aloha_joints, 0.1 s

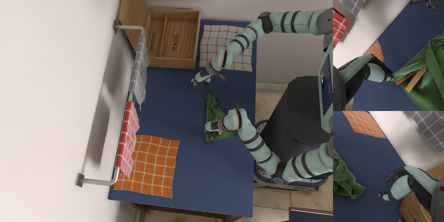R joints 51 36 -45 98 57 -87 69, 555 -104 66, -1 0 -100, 97 25 -1, 32, tips 13 17 105, 18 62 105, 4 62 105. L joints 31 13 -22 112 45 -124 80, 490 120 71, -5 0 -100, -99 -9 5, 0, tips 11 -35 105, 15 -43 106, 3 -39 106. Torso joints 236. Base. Camera 519 560 1364, 13 -37 -92, -99 -12 -9
[0.547, 0.232, -0.389, 1.955, 0.783, -2.161, 1.398, 0.00, 0.011, -0.035, 0.105, 0.015, -0.043, 0.106, 0.003, -0.039, 0.106, 0.890, 0.634, -0.785, 1.711, 0.996, -1.512, 1.196, 0.40, 0.013, 0.017, 0.105, 0.018, 0.062, 0.105, 0.004, 0.062, 0.105, 0.236, 0.000, 0.000, 0.000]

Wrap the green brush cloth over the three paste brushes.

[0.546, 0.232, -0.390, 1.957, 0.782, -2.161, 1.398, 0.00, 0.014, -0.052, 0.098, 0.016, -0.031, 0.101, 0.004, -0.033, 0.102, 0.890, 0.634, -0.785, 1.711, 0.997, -1.512, 1.196, 0.40, 0.013, 0.017, 0.105, 0.018, 0.061, 0.106, 0.004, 0.061, 0.106, 0.236, 0.000, 0.000, 0.000]
